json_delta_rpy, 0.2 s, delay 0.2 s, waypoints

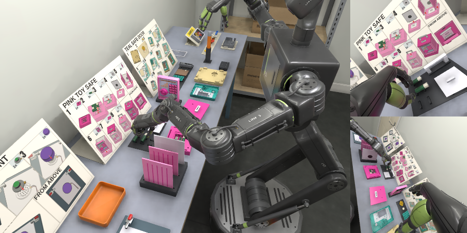R 301 -306 383, 1 1 -100, 92 39 1, 96, tips 15 -12 123, 21 106 124, 4 106 125, -13 107 122, -28 104 102. L 594 81 60, 13 -2 -99, -97 22 -13, 21, tips 15 -29 124, 24 -65 125, 7 -65 125, -10 -41 66, -21 -39 59. Base. Camera 396 938 880, 5 -77 -64, -100 -7 -1

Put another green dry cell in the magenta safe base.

{"right": {"position": {"x": -0.2, "y": 0.6, "z": 0.0}, "rotation": {"roll": -0.5, "pitch": 0.1, "yaw": -0.1}}, "left": {"position": {"x": 1.9, "y": -16.9, "z": -16.7}, "rotation": {"roll": 0.3, "pitch": 0.4, "yaw": 0.0}, "grip": 0.23, "thumb": {"thumb_x": 0.1, "thumb_y": -0.8, "thumb_z": 0.0}, "index": {"index_x": -0.5, "index_y": -0.2, "index_z": 0.1}, "ring": {"ring_x": 0.0, "ring_y": 0.0, "ring_z": -0.3}, "little": {"little_x": -0.5, "little_y": 0.0, "little_z": -0.5}}, "base": {"forward": 0.1, "left": -0.2, "turn_left": 0.0}}
